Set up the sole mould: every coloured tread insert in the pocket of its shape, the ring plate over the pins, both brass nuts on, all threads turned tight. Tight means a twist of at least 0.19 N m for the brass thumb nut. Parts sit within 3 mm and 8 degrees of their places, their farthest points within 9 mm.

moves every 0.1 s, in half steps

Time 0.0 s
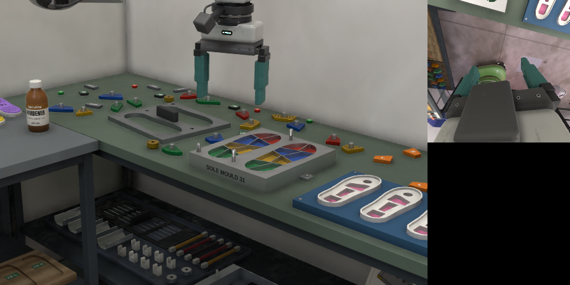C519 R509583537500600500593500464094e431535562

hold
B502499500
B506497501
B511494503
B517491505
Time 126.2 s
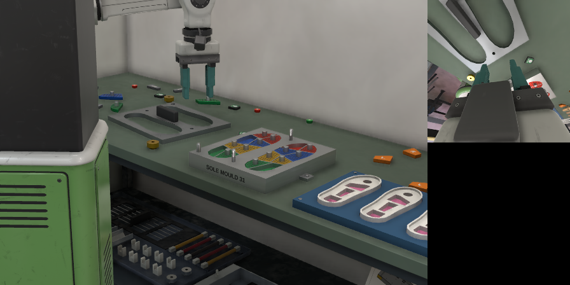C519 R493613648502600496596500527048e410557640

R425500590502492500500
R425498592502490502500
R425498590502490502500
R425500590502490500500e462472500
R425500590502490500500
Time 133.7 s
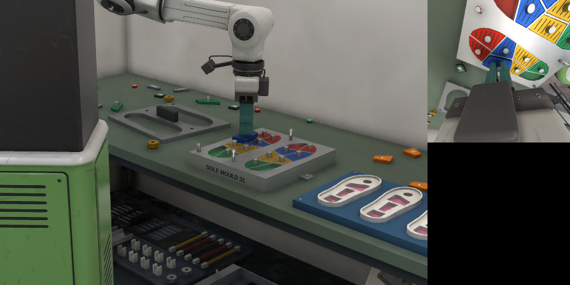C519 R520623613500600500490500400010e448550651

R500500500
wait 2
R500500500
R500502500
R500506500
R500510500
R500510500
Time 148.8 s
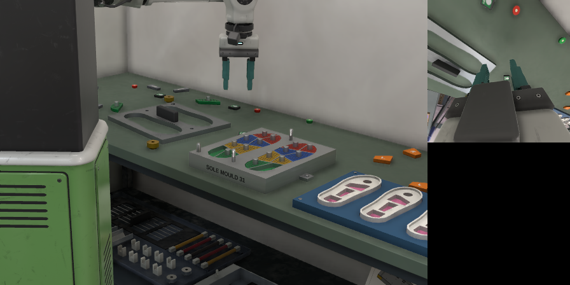C519 R517613670500600500600500500048e436546655

R452500614e484476514
R452504614e494476515
R452510612e502476514
R456518600
R462528585
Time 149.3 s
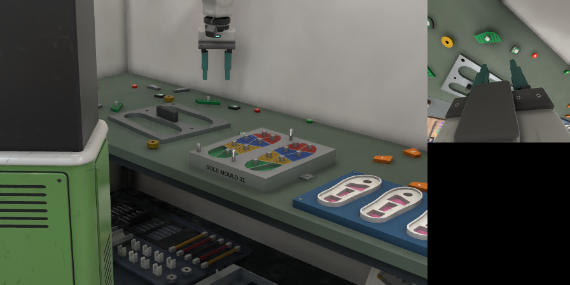C519 R504614700500600500600500501048e435540658

R474536561502498500500
R484536540
R493530519
R497520508
R502510500
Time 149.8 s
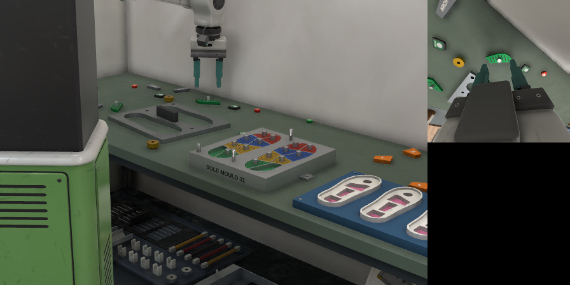C519 R499623712500600500600500502048e441541658

R500506498500500500500
hold
R500500500
hold
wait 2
R500510500500500500474
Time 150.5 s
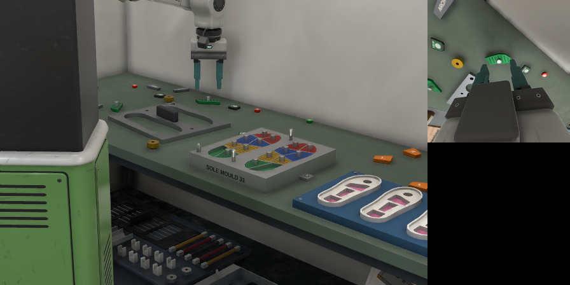C519 R499624712500600500600500502048e441541658

R502524500
R502532500
R502530500
R500524500
R500516498
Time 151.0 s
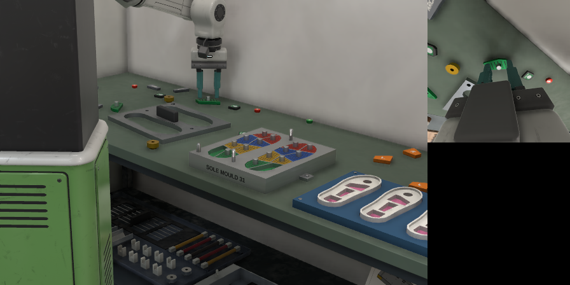C519 R499631712500600500600500502030e445543657

hold
hold
R500500502500500500478
hold
R502500500
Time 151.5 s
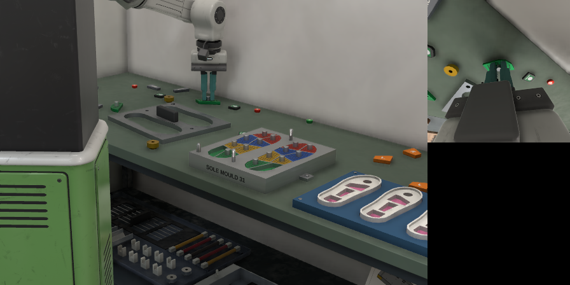C519 R499632712500600500600500502011e446543656

hold
hold
hold
R500482500
R501462496500502500500
R502444486500508500500e458484510
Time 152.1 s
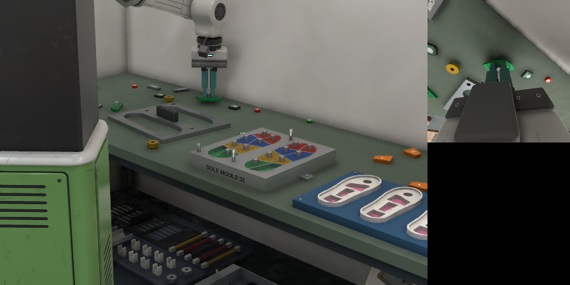C519 R499628712500600500600500502010e444543657

R507438469500516500500e450486508
R511440445500526500500e447492504
R514450421498538500500e450500498
R520464400498550500500e457506493
R524476384498556500500e467508491
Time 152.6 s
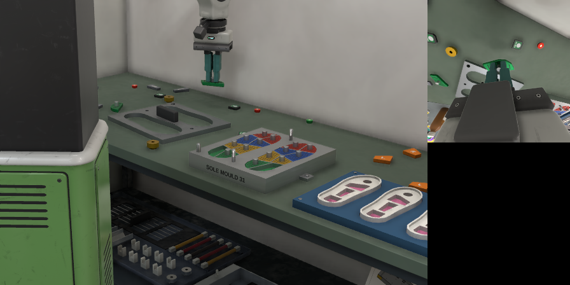C519 R502615699500600501598500479010e430541657

R525486376500560502500e479508493
R525494376500562502500e489508494
R525498378498562500500e499508496
R527500377498562500500e507506497
R525500376498560502500e518506499
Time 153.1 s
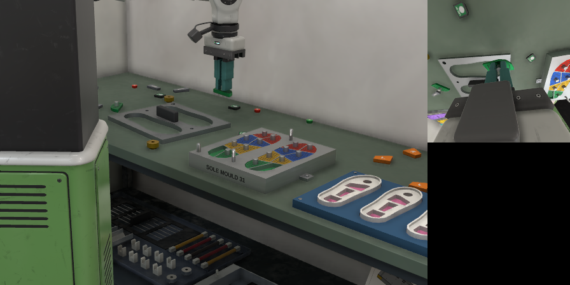C519 R509613664500600501568500427010e427543656

R525500376498560502500e526504500
R525500378500560500500e534504501
R527500379500560500500e544502503
R525500380498560500500
R525498380498560500500
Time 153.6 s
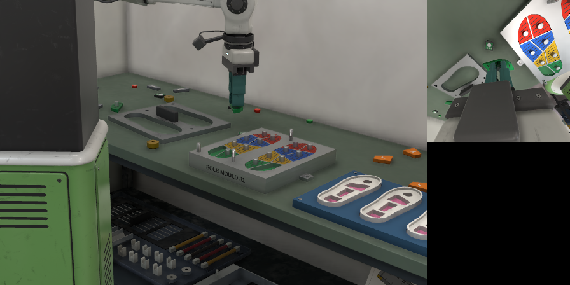C519 R516613632500600500519500402010e438544656

R525498378500560500500
R525500378500560500500e584502491
R525500380500560500500e591500486
R525500380500560500500e595502476
R525502378500560500500e599506465
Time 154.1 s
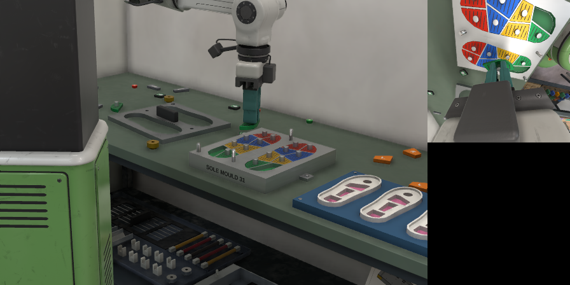C519 R523613600500600501464501407010e460545653

R525508380498558500500e598508457
R523520394498554500500
R518528410500546500500
R512532433500532500500
R509532457500520500500
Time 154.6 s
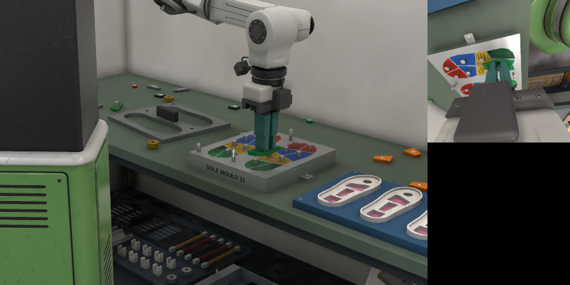C519 R528619574500600501427500431010e481548641

R505526481498510500500
R503518492
R500510498
R500504500
hold
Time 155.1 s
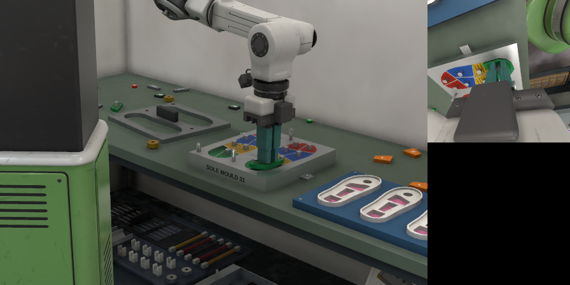C519 R529623571500600500424500435010e482550638

hold
hold
R500500500500502500500
R500504500
R500508500
R498510500
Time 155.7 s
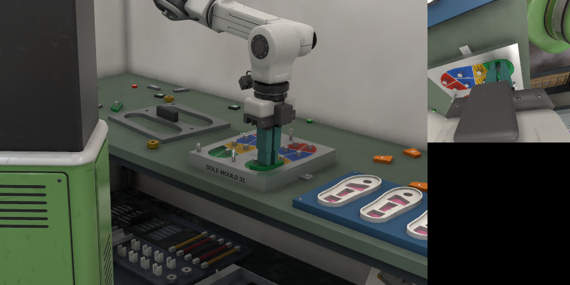C519 R529624571500600500424500435010e482551638

R498510500
R500512500
R500508500500500500510
R500504498500500500507
hold
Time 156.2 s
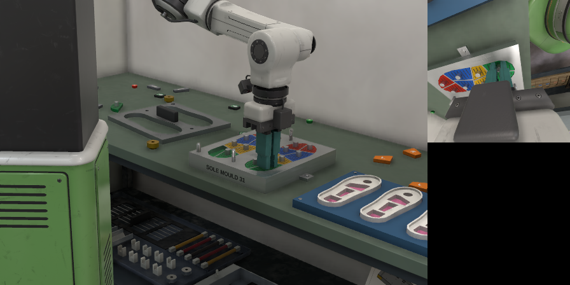C519 R529626571500600500424500435010e482551638

hold
hold
R500500500
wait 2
R500486500
R498472502500500500530e507484509
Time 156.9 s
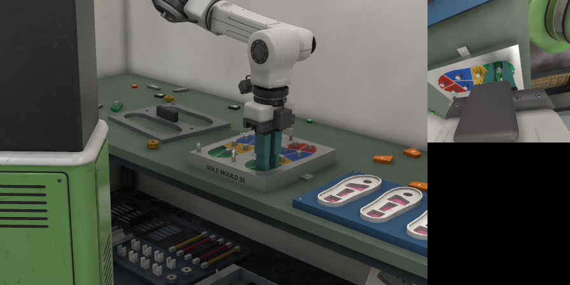C519 R529626571500600500424500435017e482551638

R492462513
R482456526
R467458545
R456466564
R443476582
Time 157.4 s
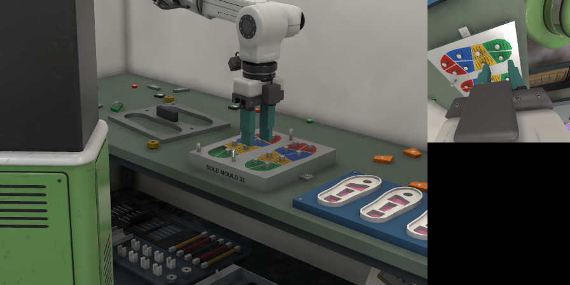C519 R523615580500600500424500435044e475545647

R433482593502498500500e409458565
R428490596e399454561
R428494598e391452552
R428498598e386450543
R428498598e388446533
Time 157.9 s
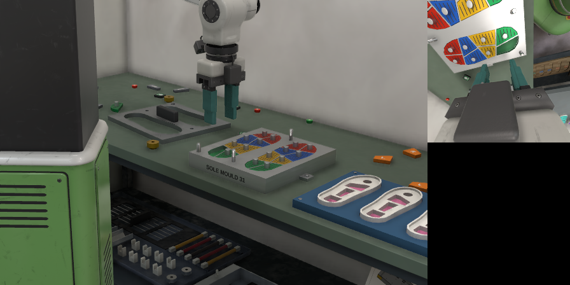C519 R504613605500600500424501434047e447533662

R430500598500498500500e389444525
R430500598
R428500598
R428498598
R430500598500498502500
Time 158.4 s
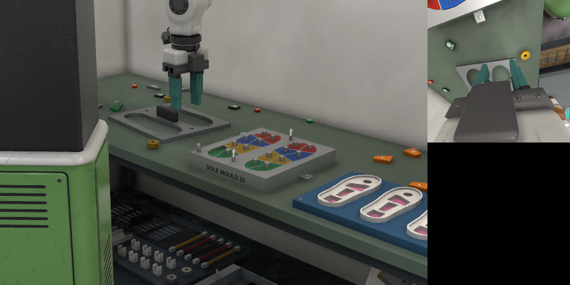C519 R485613631501600500425501434047e418518665

R430500598
R430500598
R430498598e430454481
R430498598e440458481
R428500598500498500500e445472477
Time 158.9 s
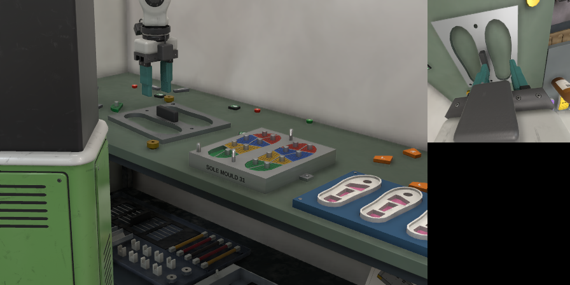C519 R468613655500600500426500433047e399506660

R428500598e451484476
R430500598e457490477
R430504598e467496481
R430510596e476508484
R438520585502498500500
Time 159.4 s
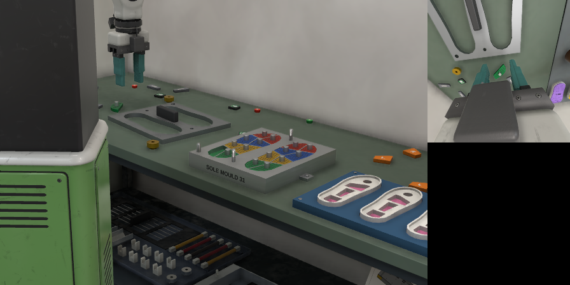C519 R447614683500600499426500432047e389505655

R448530573
R461536553
R474536534
R487528516
R497520506
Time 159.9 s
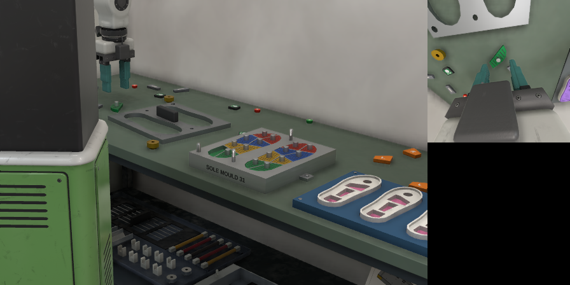C519 R438622696500600500427500432047e388513653

R500510502
R500504500
hold
hold
R502512500500500500475
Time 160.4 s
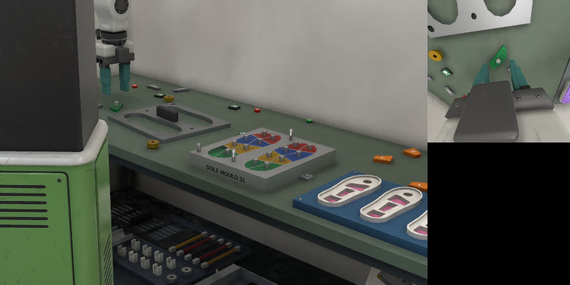C519 R438624696500600500427500432047e389515653

R502524500
R500532500e505538493
R498530502e504538490
R500524502
R502514500
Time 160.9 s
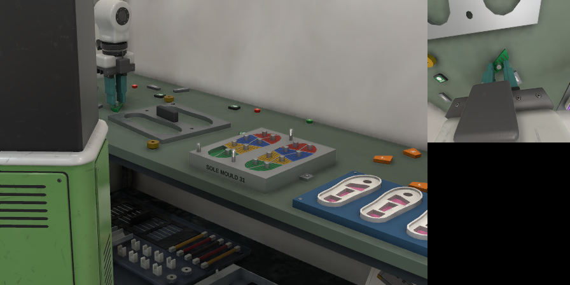C519 R438631697500600500427500432022e390522651

R500506500
hold
R500500500
R500500500500500500478
hold
R500500498
hold
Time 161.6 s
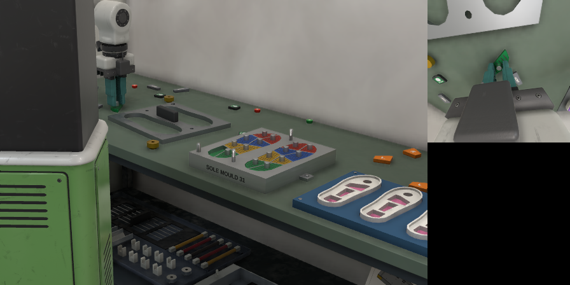C519 R438632697500600500427500432019e390523651

hold
R500500500
hold
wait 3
R500482500
R502462498
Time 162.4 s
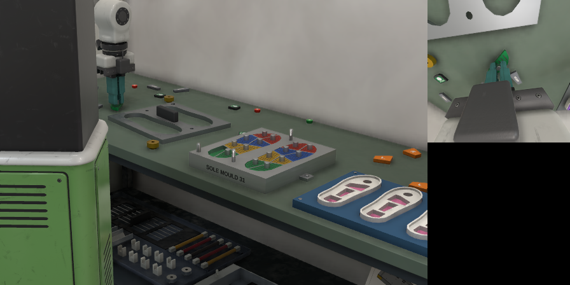C519 R438630697500600500427500432010e390522651

R508444489500502500500
R518438476e483452503
R531440458500506500500e489448506
R544450440498508500500e495454507
R556464424498510500500
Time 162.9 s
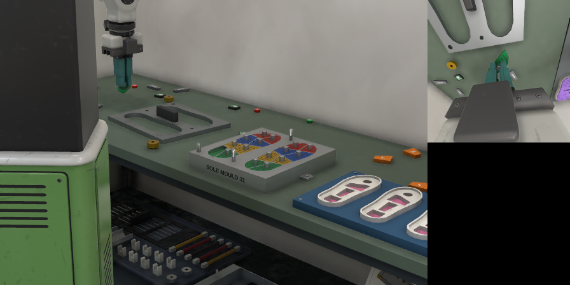C519 R446615686500600500424500435010e387510652

R564476413498512500500
R567486407500512500500
R567492407500512500500e533496521
R567496405500512500500e543502525
R565498405498512500500
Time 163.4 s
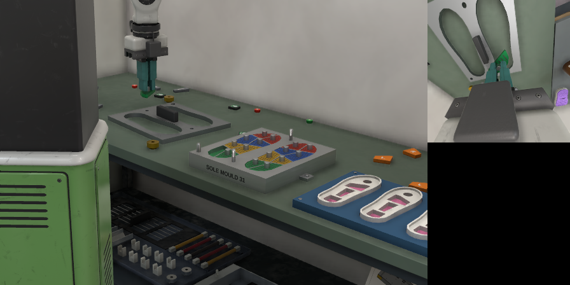C519 R463613662500600501417500444010e393508657

R563498405498512500500
R563498405500512500500
R563500405500512500500
R561500404500512500500
R562500402500514500500e582538519
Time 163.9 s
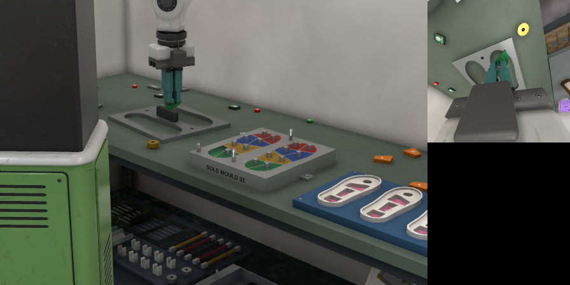C519 R480613637500600500411500454010e408516662

R560500402500514500500e591540514
R560498402498512500500
R558498402498512500500
R558504400500512500500
R556510401500512500500
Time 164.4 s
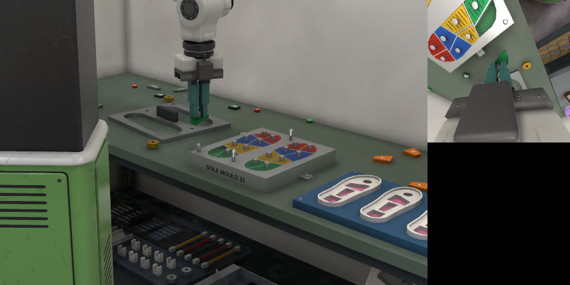C519 R496613611500600500407500464010e433529664

R550518411500512500500
R542528426500510500500
R531532446500506500500
R520532465
R509526481500502498500
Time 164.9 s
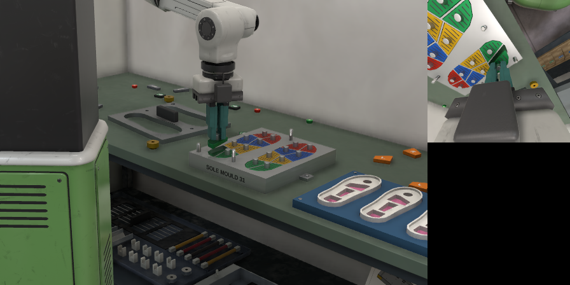C519 R504621595500600500405500470010e452541657

R503518492
R500510500
R500504500
hold
R500500500
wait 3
R500500500
